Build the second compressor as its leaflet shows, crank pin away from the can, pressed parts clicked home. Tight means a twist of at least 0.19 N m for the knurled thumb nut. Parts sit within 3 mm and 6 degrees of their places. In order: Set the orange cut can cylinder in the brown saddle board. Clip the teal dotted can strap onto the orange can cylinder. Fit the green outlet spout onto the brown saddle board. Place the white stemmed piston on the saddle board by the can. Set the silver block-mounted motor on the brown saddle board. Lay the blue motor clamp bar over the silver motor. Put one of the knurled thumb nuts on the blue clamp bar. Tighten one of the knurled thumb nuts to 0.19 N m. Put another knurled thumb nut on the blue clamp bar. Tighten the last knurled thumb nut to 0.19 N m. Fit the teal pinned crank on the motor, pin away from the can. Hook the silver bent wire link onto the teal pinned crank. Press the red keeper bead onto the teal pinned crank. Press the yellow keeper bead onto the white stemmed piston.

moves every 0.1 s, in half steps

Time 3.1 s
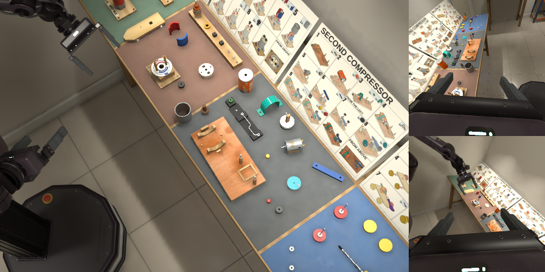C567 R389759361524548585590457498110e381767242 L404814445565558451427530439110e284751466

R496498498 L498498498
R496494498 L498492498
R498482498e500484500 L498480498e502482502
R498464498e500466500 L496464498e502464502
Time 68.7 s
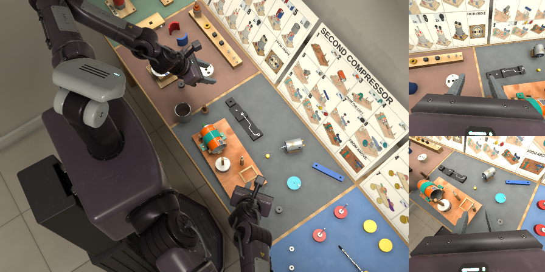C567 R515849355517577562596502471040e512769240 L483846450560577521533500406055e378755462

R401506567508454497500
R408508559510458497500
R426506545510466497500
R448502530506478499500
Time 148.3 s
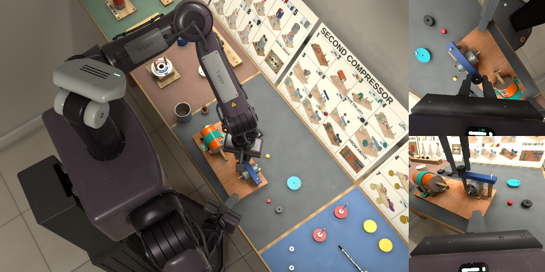C567 R501874354543551574587500450000e498797246 L507859381500600500405500532025e477736423

L498500500500566500500
hold
hold
hold
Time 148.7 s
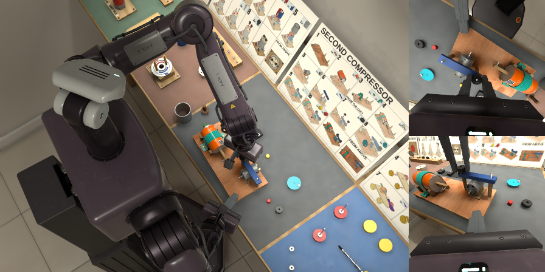C567 R501874354543551575587500450000e498797246 L507859381500600500418500557024e477734421

hold
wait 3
L498500502500530500500
L498500502500554500500
L498500500500540500500
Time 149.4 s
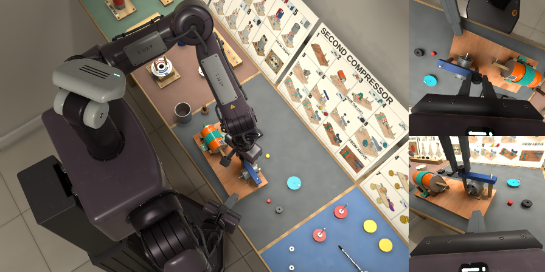C567 R501874354543551575587500450000e498797246 L507859381500600500427500568025e477732419

hold
hold
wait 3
L498498500500502500510
hold
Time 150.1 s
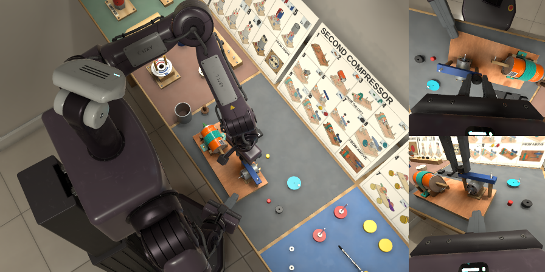C567 R501874354543551575587500450000e498797246 L507860381500600500435499576024e478732418

hold
hold
L498500502
hold
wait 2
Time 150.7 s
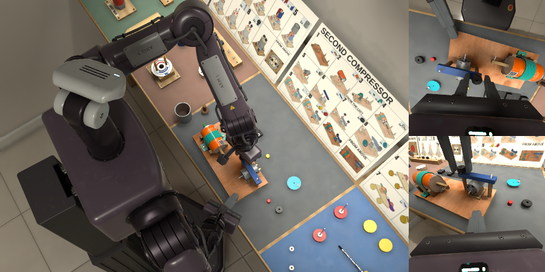C567 R501874354543551575587500450000e498797246 L507859381500600500436499577034e478732418

L498492502
L498482502
L496470502498496498500
L494462503498488496466
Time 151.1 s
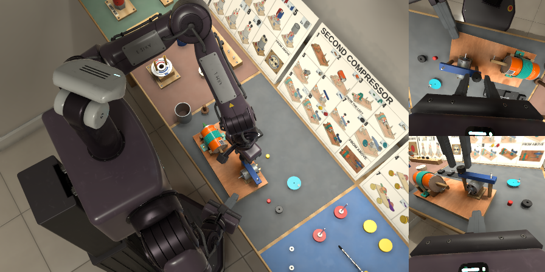C567 R501874354543551575587500450000e498797246 L507856381500600500435500576034e476729419

L491464509499472492500
L484472512497456488500
R496506498 L480484518496440483500
R496496498 L475498521492428479500e473530569
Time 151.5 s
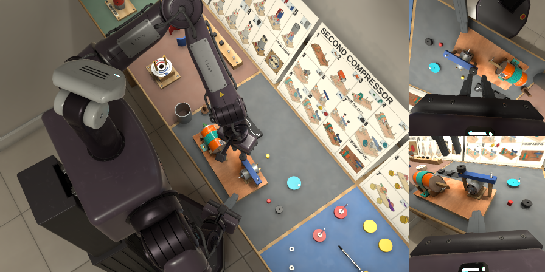C567 R501874354542552574587500450000e499797246 L504850383510600500414508551013e471726427

R496480498 L473504523489422476500e469544577
R500464502498500500540 L473504527485422478500e468536561
R508462499490498501540 L471502525481422477500
R519466494479494504540 L471502523479422477500
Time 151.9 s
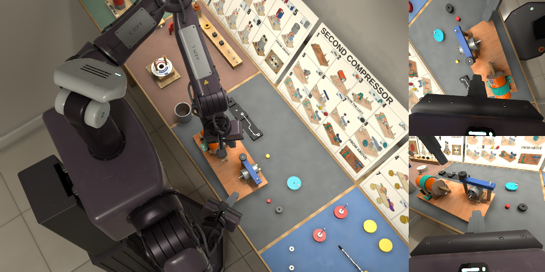C567 R502868353542555572587499451000e500793243 L499850389527596500404527492000e464733442

R535478490465490506540 L473504521475424477500e450560566
R550488490455484507534 L475504521473428477500e439568569
R548494490457484507500 L477504521476440481500e439560555
R540496489463486508500 L482502516480456485500e438550543
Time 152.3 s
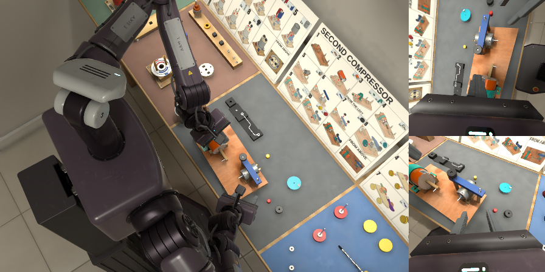C567 R512864351532576556592490462044e508781242 L494851393542591500429534439000e451746456

R536498488467486508500e540476521 L482500512481462488500e437548541
R536498486467486508500e548486536 L483500510479462487500e431548536
R538498484465484510500e552498551 L485502510477462487500e419548535
R540498487464482514500e555502563 L484502514475462487500e408544529
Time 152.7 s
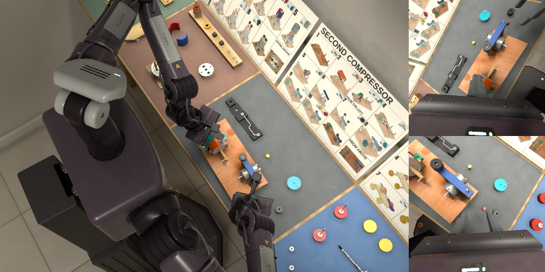C567 R520864348522590538596487476044e518778248 L491852396551586500454527416000e436757464

R542498487462484514500e560498572 L482500514476460485500e407540523
R544496483460480515500e560494586 L480500512470456484500e391542515
R549494482455478521500e557494594 L478500513466454482500e382544506
R540492485463482520500e544490584 L482500516472462484500e405534499
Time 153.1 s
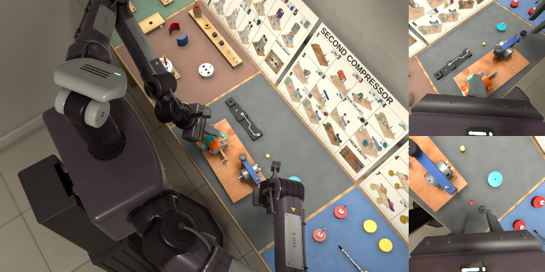C567 R531863345507599512600494493044e530776265 L487852399560580500487510401000e412766468

R525494491476486513500e533482562 L488500513479474487500e440522493
R511498493487492506500 L496498503489486493500e472512497
R502498496
hold
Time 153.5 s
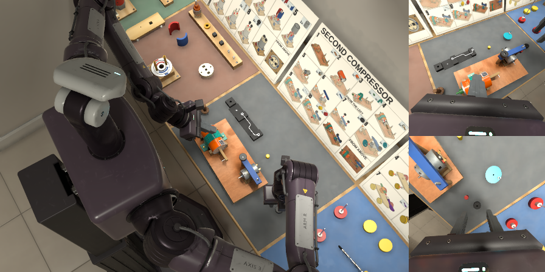C567 R535862343500600500600500500044e534774272 L485852401564577501501500400000e404770467

hold
hold
hold
hold
L498502498
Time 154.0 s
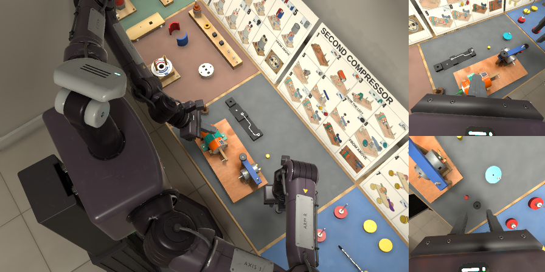C567 R535862344500600500600500500044e534774273 L485852401564577500500500400000e404770467

hold
hold
hold
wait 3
R498510498e503496510
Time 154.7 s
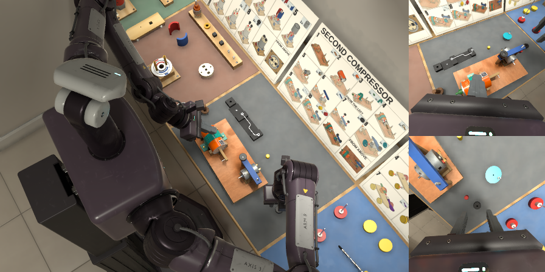C567 R535862343500600500600500500044e534774273 L485852401564577500500500400000e404770467

R500524498e503498510
R500538498500500500500e503502512
R498548496
R498546496500500500500
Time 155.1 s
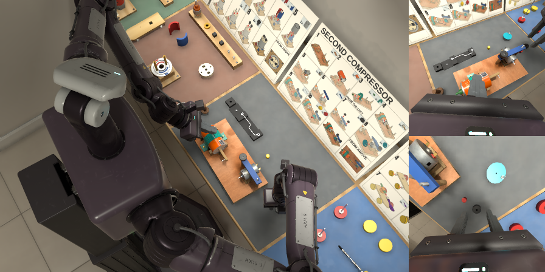C567 R535872343500600500600500500044e534774274 L485852401564577500500500400000e404769467

R498540498
R498530498 L496498498
R498522498
R498516500
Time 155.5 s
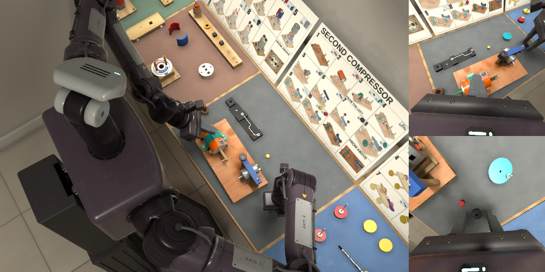C567 R535878343500600500600500500044e533778276 L485852401564577500500500400000e404769467

R498510500
hold
hold
R498498498500500500460
R498498498500500500460
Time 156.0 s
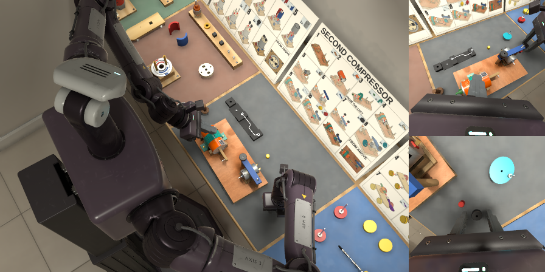C567 R535879343500600500600500500044e533778276 L485852401564577500500500400000e404769467

R498498500500500500460
R500500500500500500460
hold
hold
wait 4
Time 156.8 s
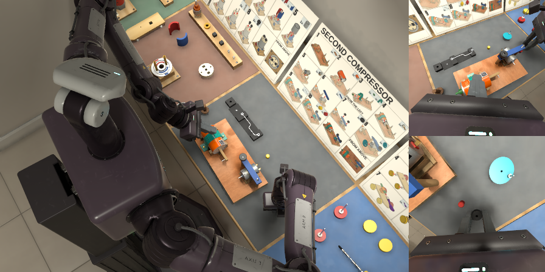C567 R535879343500600500600500500024e533778276 L485852401564577500500500400000e404769467

R498492500
R498484500
R496468502
R489450507
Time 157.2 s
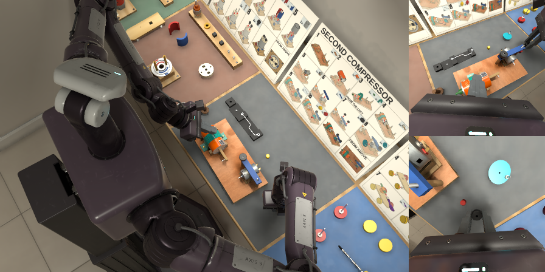C567 R535875343500600500600500500024e533777276 L485852401564577500500500400000e404770467

R484430518
R477420527e521456525
R465426540e528440548
R454438549e526438566
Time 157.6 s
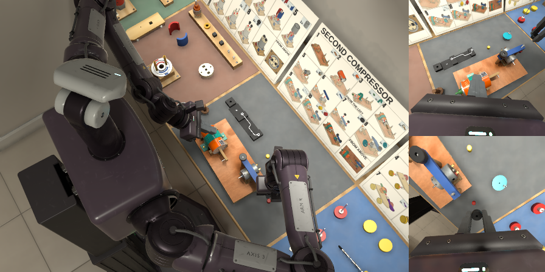C567 R528858351500600500600500500024e537768280 L485852401564577500500500400000e404770467

R449458556e519452575
R449478554e513460578
R461492542e506472565
R475496525e501488542
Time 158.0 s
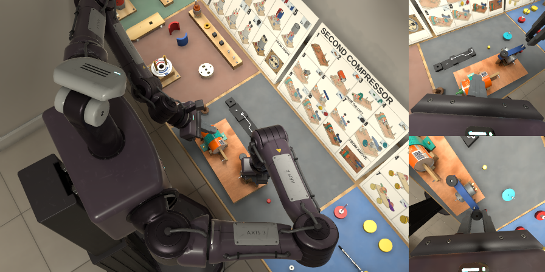C567 R519854362500600499600500500024e540759296 L485852401564577500500500400000e404770467

R487498510
hold
R498500498
hold
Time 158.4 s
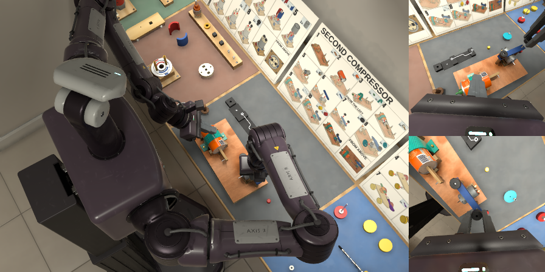C567 R518854363500600500600500500024e540758298 L485852401564577500500500400000e404770467

hold
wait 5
R500498496
hold
hold
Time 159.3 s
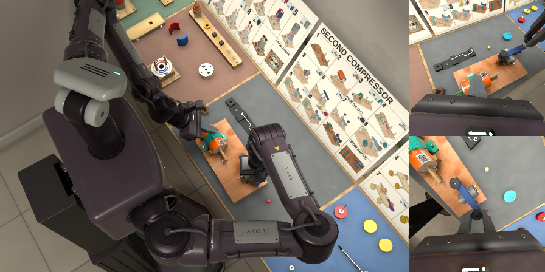C567 R518854362500600500600500500024e540758298 L485852401564577500500500400000e404770467

hold
R498504498 L498508498
R498508496 L498518496e498518496
R498510496 L498528496e501526492
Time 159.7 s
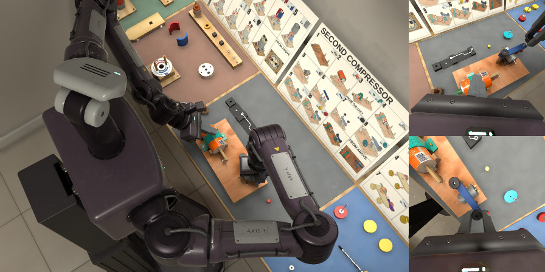C567 R518855362500600500600500500024e540759298 L485855401564577500500500400000e404772466

R498508498 L498534496e509524493
R498504498 L500528496
L498518498
L498514500
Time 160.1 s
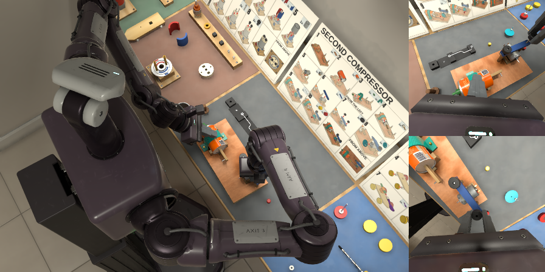C567 R518856362500600500600500500024e540759298 L486859400565576500501500400000e405775465

hold
hold
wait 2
R500502498
R500506498
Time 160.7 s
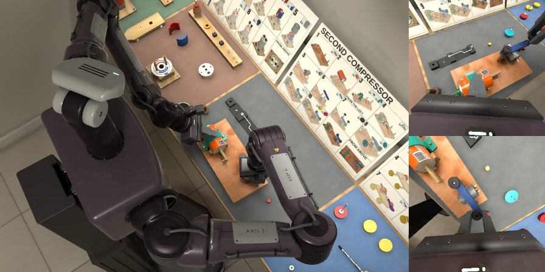C567 R518856362500600500600500500024e540759298 L486859400565576500501500400000e405775465

R500512498
R500514500
R500512498
R500508498
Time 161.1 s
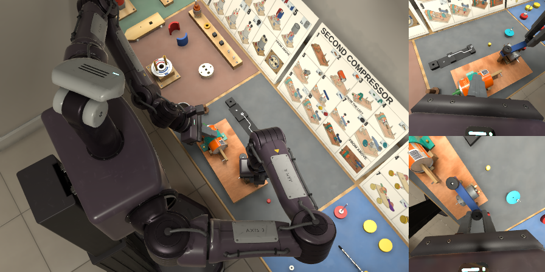C567 R518859362500600500600500500024e540761299 L486859400565576500500500400000e405775465

hold
hold
R500504498500546500500
R500504498500590500500
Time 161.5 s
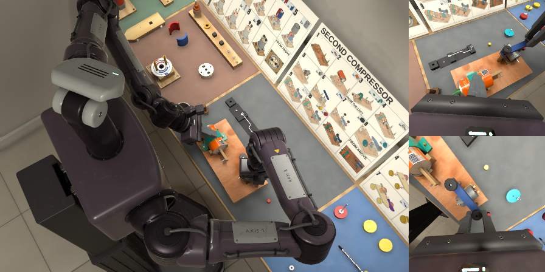C567 R518859362500600500599500486024e540762298 L486859400565576500500500400000e405775465

R500504498500604500500e498510500
R500504498500604500500e500500504
R500506498500606498500
R502506498500606500500e500500504
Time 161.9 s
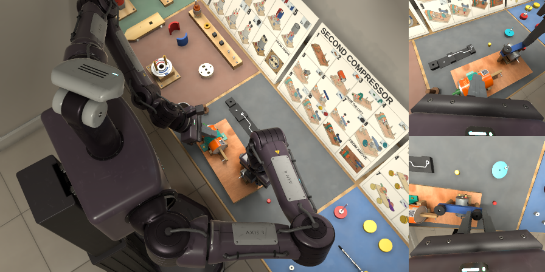C567 R518859362500600500560500420024e540764297 L486859400565576500500500400000e405775465

R502506496500606500500e502492502
R502506496500606500500
R502506496500606500500e500500500
R502506496500606500500
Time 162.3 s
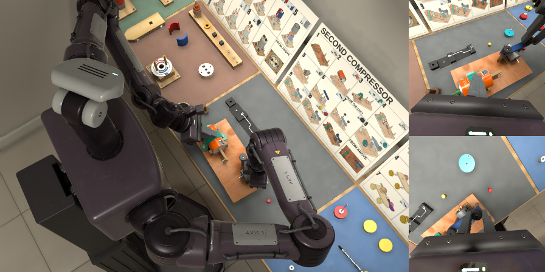C567 R518859362500600500483500401024e540763298 L486859400565576500500500400000e405775465

R502506496498604500500e498510504
R502506496498606500500e502496504
R502506496500606500500
R500506496500604500500e500502500
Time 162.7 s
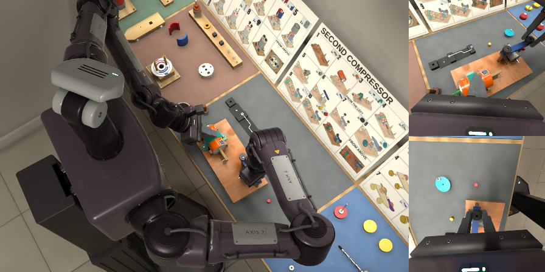C567 R518859363500600500418500443024e540763298 L486859400565576500500500400000e405775465

R501506494500606500500e500496504
R501506494500606500500
R501506494500606500500e498508500
R501506494500604500500e500500504
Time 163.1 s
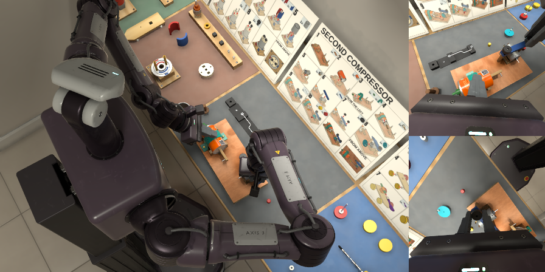C567 R518859363500600500402500520024e540763297 L486859400565576500500500400000e405775465

R500506496500604502500
R500506496500598502500
R498506496500562500500e498510500
R498506496500522500500
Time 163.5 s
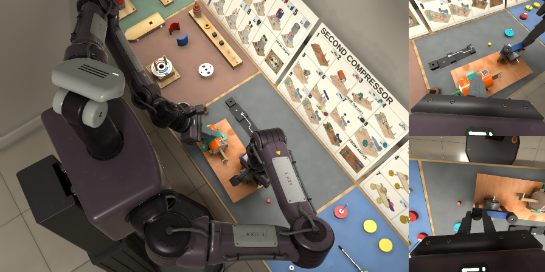C567 R518859363500600500434500575024e540765297 L486859400565576500500500400000e405775465

hold
hold
R498506496500500502510
R498506496500500502508
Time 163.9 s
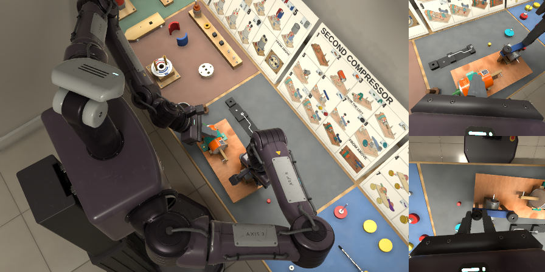C567 R518859363500600500436500576024e540765297 L486859400565576500500500400000e405775465

hold
hold
hold
R500502498500500500500
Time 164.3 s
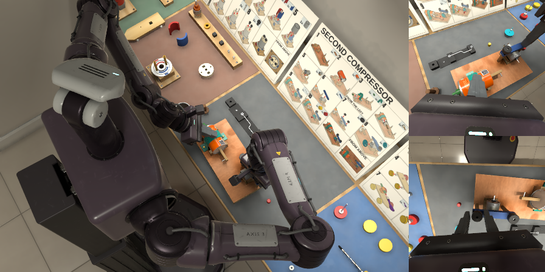C567 R518860362500600500436500577032e540765297 L486859400565576500500500400000e405775465

R500498498500476500500
R500498498500434500500
R500498498500404500500
R500498500500396500500e503480510
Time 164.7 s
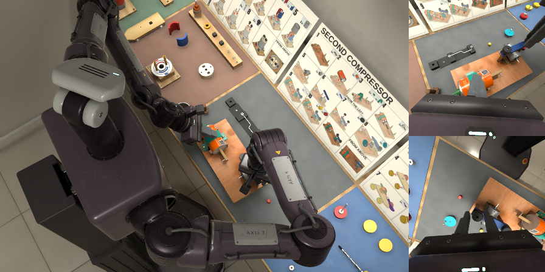C567 R518860362500600500405500532032e540763297 L486859400565576500500500400000e405775465

R498500500500396500500
R500500498500396500500e503476510
R500498498502394500500
R500498498500394500500
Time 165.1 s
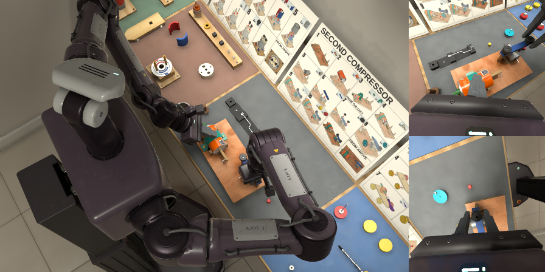C567 R518859362500600500411500454032e540758300 L486859400565576500500500400000e405775465

R500500498500396500500e500474516
R500500500500396500500
R500498498500396500500
R500498498502396500500
